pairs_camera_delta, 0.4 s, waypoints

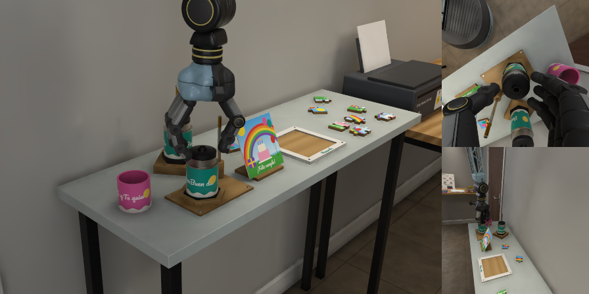R -36 -6 1074, -5 92 39, -97 4 -23, 69, tips 0 -44 175, 30 39 178, 0 48 178, -30 38 177. Camera 1398, 2 -92 -40

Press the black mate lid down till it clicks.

position x=-3 y=-9 z=-6 rotation rx=+0.0 ry=+0.3 rz=-0.6 grip=-32 thumb thumb_x=+0 thumb_y=+17 thumb_z=+0 index index_x=+0 index_y=-15 index_z=+1 middle middle_x=+0 middle_y=-18 middle_z=+0 ring ring_x=+0 ring_y=-15 ring_z=+1
